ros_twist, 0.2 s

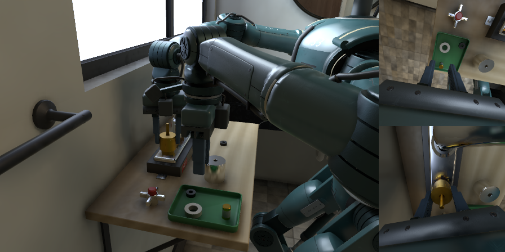R 445 145 86, 0 0 -100, -96 -27 0, 41. L 321 314 129, -1 0 -100, 1 -100 0, 30. Base. Camera 229 762 392, 23 -89 -38, -97 -25 1

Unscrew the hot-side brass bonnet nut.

right_twist: {linear: {x: 0.002, y: -0.004, z: -0.004}, angular: {x: 0.03, y: 0.00, z: 2.07}}
right_gripper: {position: 0.031}
left_twist: {linear: {x: 0.000, y: 0.000, z: 0.000}, angular: {x: 0.00, y: 0.00, z: 0.00}}
left_gripper: {position: 0.030}
cmd_vel: {linear: {x: 0.000, y: 0.000}, angular: {z: 0.00}}
